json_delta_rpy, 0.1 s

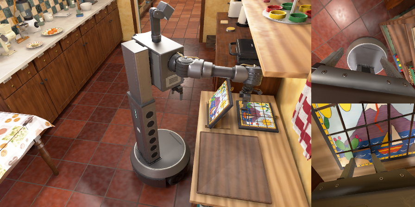R 507 -413 769, 0 -1 -100, -71 -70 1, 49. L 294 116 643, 0 0 -100, 0 -100 0, 110. Base. Camera -652 -1136 1826, 39 68 -63, 83 -55 -7

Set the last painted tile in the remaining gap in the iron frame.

{"right": {"position": {"x": 0.1, "y": -0.2, "z": -3.1}, "grip": 0.36}}
